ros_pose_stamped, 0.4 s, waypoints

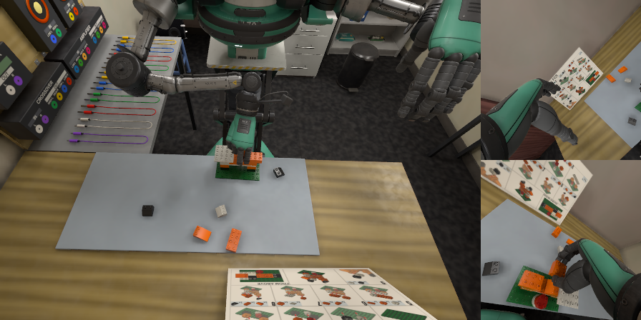R 387 4 145, 1 -1 -100, 98 -18 2, 26, tips 15 25 124, 23 66 126, 6 67 125, -10 43 56, -22 41 51. L 458 262 486, 0 0 -100, -97 25 0, 96, tips 15 12 123, 21 -106 124, 4 -106 125, -13 -107 122, -28 -104 102. Base. Camera 773 -18 739, -53 1 -85, -3 100 3
right_pose: {position: {x: 0.3871, y: 0.0039, z: 0.1451}, orientation: {x: 0.767, y: 0.641, z: 0.001, w: 0.009}}
right_gripper: {position: 0.0261}
right_thumb: {thumb_x: 0.0149, thumb_y: 0.0253, thumb_z: 0.1240}
right_index: {index_x: 0.0232, index_y: 0.0662, index_z: 0.1256}
right_middle: {middle_x: 0.0058, middle_y: 0.0668, middle_z: 0.1250}
right_ring: {ring_x: -0.0101, ring_y: 0.0432, ring_z: 0.0558}
right_little: {little_x: -0.0217, little_y: 0.0415, little_z: 0.0514}
left_pose: {position: {x: 0.4581, y: 0.2616, z: 0.4861}, orientation: {x: 0.610, y: -0.792, z: 0.001, w: 0.001}}
left_gripper: {position: 0.0960}
left_thumb: {thumb_x: 0.0151, thumb_y: 0.0120, thumb_z: 0.1231}
left_index: {index_x: 0.0211, index_y: -0.1057, index_z: 0.1242}
left_middle: {middle_x: 0.0040, middle_y: -0.1062, middle_z: 0.1253}
left_ring: {ring_x: -0.0125, ring_y: -0.1069, ring_z: 0.1216}
left_little: {little_x: -0.0281, little_y: -0.1044, little_z: 0.1022}
base: {forward: 0.0000, left: 0.0000, turn_left: 0.000}

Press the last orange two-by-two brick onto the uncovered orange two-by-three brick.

right_pose: {position: {x: 0.3568, y: 0.0482, z: 0.1303}, orientation: {x: 0.715, y: 0.699, z: -0.002, w: 0.008}}
right_gripper: {position: 0.0115}
right_thumb: {thumb_x: 0.0171, thumb_y: 0.0482, thumb_z: 0.1167}
right_index: {index_x: 0.0218, index_y: 0.0541, index_z: 0.1223}
right_middle: {middle_x: 0.0055, middle_y: 0.0560, middle_z: 0.1210}
right_ring: {ring_x: -0.0102, ring_y: 0.0435, ring_z: 0.0556}
right_little: {little_x: -0.0213, little_y: 0.0415, little_z: 0.0514}
left_pose: {position: {x: 0.4580, y: 0.2614, z: 0.4859}, orientation: {x: 0.610, y: -0.792, z: 0.001, w: 0.001}}
base: {forward: -0.0001, left: 0.0001, turn_left: 0.000}
